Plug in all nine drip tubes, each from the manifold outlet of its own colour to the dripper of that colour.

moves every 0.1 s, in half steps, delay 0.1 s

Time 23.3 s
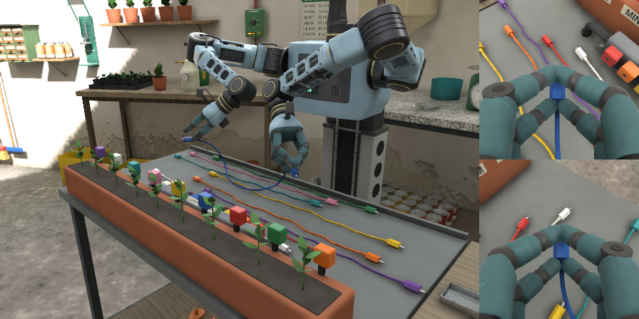C520 R465585539423564504505499600000t519497630i519505632m481510631r481494631e469522596 L530583463503565424400501497000t519502629i519493631m481490630r481506630e582509466

R572502394498450499500 L440490478502550501500
R572504394498450499500 L440492478502550501500
R570502395498450499500 L438492477500550503500e521492490
R570504395498450499500 L440492478499550502500
R569504394498450499500 L440494478500548500500
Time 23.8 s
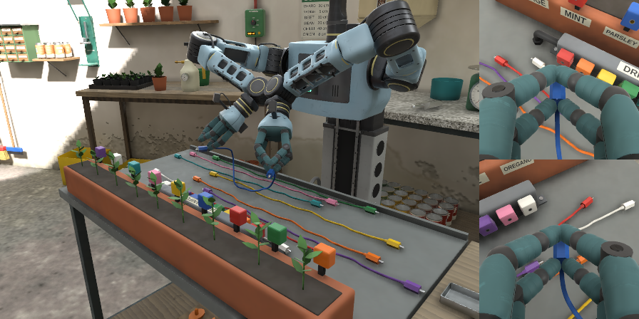C520 R479586516426564477470499595000t519497630i519505632m481510631r481494631e472521580 L516581459476565428405501532000t519502629i519493631m481490630r481506630e586507464

R564510394498450499500 L441496476502546501500
R558518396500450500500 L442498474502544501500
R539536405500456500500 L441506469502544501500
R517554419498462499500e512524469 L440512463502542501500
R495574438498470499500 L446522462502536501500
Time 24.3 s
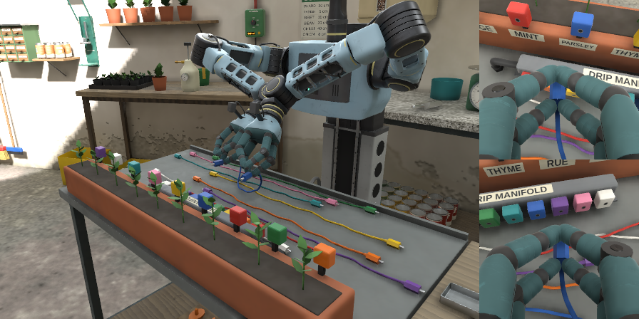C520 R489591494437564455441499581000t519497630i519505632m481510631r481494631e477524570 L503582453456566439420501560000t519502629i519493631m481490630r481506630e590509461

R477584452498474499500 L452526464500528503500
R472582466498480499500 L465526470500520503500e500538486
R473568476498486499500 L476522476500512500500e500540486
R482544487 L487514484500508500500
R491522496500496500500
